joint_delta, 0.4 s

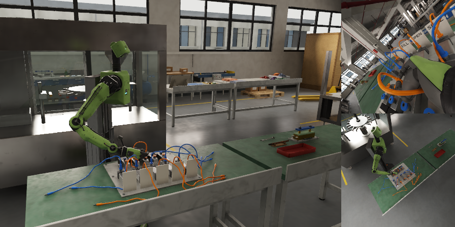R joints -33 42 98 19 121, 394 -290 952, 55 81 -21, 82 -57 -7, 0, tips 17 37 105, 18 57 108, 6 46 63, -10 43 55. Torso joints 820. Base. Camera 983 -1862 1629, -26 94 -24, 96 27 1

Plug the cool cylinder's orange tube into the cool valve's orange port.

R502490491503494500t502513493i503486492m500500500r500500500 B500500500
